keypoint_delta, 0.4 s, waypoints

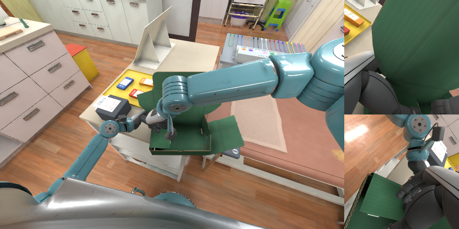R -31 430 235, 29 96 -1, -88 27 38, 56, tips 15 4 125, 21 74 125, 4 76 125. L -43 480 322, 97 23 -11, -6 -19 -98, 55, tips 15 -12 124, 21 -82 126, 4 -82 125. Base. Head 12 54. Camera 552, 0 81 59, 100 0 0

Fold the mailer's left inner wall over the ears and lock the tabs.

R451520495484506552505492524t501518498i500496499m500497499 L500501500500499495500500504t498501500i500500500m500500500 B500500500
